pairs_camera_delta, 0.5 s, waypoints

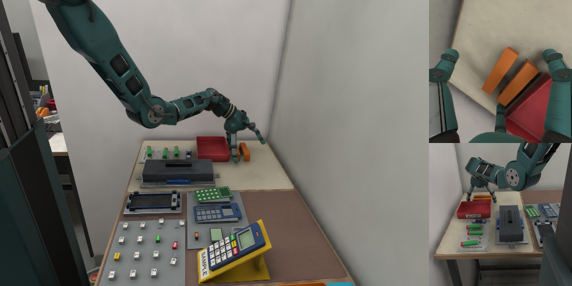R 113 17 994, 27 84 48, -96 29 4, 148, tips 0 -84 153, 72 42 153, -73 42 153. Base. Camera 496, 5 -88 -46

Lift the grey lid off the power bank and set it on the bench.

position x=+0 y=-15 z=-9 grip=-20 thumb thumb_x=+0 thumb_y=+12 thumb_z=+0 index index_x=-11 index_y=-7 index_z=+0 middle middle_x=+11 middle_y=-7 middle_z=+0 | base forward=+0 left=+0 turn_left=+0.0
